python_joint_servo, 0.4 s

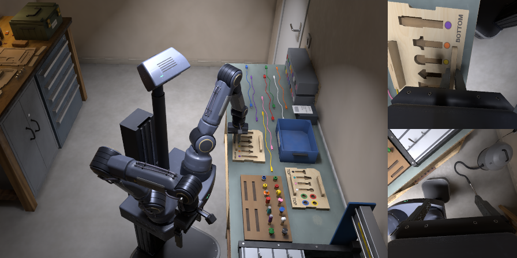R joints -27 -11 -21 97 -24 96 5, 312 -318 358, 0 0 -100, 0 -100 0, 110. L joints 46 11 -35 126 7 25 -149, 118 493 38, 0 0 -100, -89 -45 0, 10. Torso joints 537. Base. Camera 685 -892 1426, -39 64 -66, 85 52 0
right.servo_j([-0.472, -0.195, -0.364, 1.685, -0.418, 1.673, 0.080])
right.gripper.move(0.110)
left.servo_j([0.800, 0.196, -0.618, 2.197, 0.131, 0.440, -2.600])
left.gripper.move(0.010)
torso.move(0.537)
base.move(0.000, 0.000, 0.000)

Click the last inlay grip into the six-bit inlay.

right.servo_j([-0.472, -0.195, -0.364, 1.686, -0.418, 1.672, 0.080])
left.servo_j([0.798, 0.195, -0.620, 2.198, 0.128, 0.441, -2.598])
left.gripper.move(0.024)
